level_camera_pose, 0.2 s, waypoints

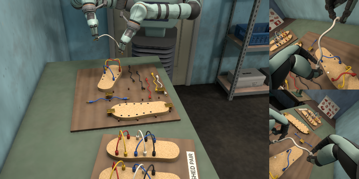R -180 392 1026, 12 99 5, 8 4 -100, 0, tips 13 31 104, 14 49 105, 6 38 53. L -68 460 1037, -30 92 25, 25 -17 95, 10, tips 13 -23 104, 13 -56 106, 6 -37 62. Base. Camera 632, 0 56 83, 100 0 0
R455598507512599505508504400000t500500500i500500500m500500500 L483615509470592525525483595010t500500500i500500500m500500500 B500500500

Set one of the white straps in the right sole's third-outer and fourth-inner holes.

R455598506512599505508504400000t501511496i502488496 L483615509470592525525483595011t500501500i500500499
